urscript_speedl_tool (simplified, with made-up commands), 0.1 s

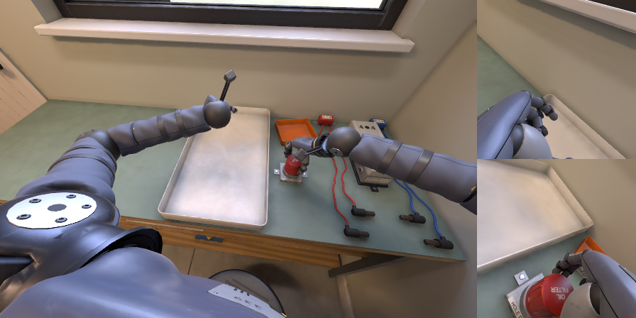R 202 504 391, 1 100 -1, -36 1 93, 66, tips 15 6 124, 24 87 125, 7 87 125, -10 40 66, -21 39 60. L -45 401 579, 46 62 64, 81 0 -59, 39, tips 15 -10 124, 15 -84 125, 6 -43 74, -10 -40 67, -22 -39 60. Base. Head 26 51. Camera 577, 0 78 63, 100 0 0

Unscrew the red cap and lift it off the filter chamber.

right: speedl(in_tool([0.005, 0.001, -0.004, -0.07, 0.00, 1.75]), a=5)
right: rq_move(80)
right: set_thumb([0.000, 0.000, 0.000])
right: set_index([0.000, 0.000, 0.000])
right: set_middle([0.000, 0.000, 0.000])
right: set_ring([0.000, 0.000, 0.000])
right: set_little([0.000, 0.000, 0.000])
left: speedl(in_tool([0.000, 0.000, 0.000, 0.00, 0.00, 0.00]), a=5)
left: rq_move(150)
left: set_thumb([0.000, 0.000, 0.000])
left: set_index([0.000, 0.000, 0.000])
left: set_middle([0.000, 0.000, 0.000])
left: set_ring([0.000, 0.000, 0.000])
left: set_little([0.000, 0.000, 0.000])
set_base([0.000, 0.000, 0.00])
set_head([0.00, 0.00])
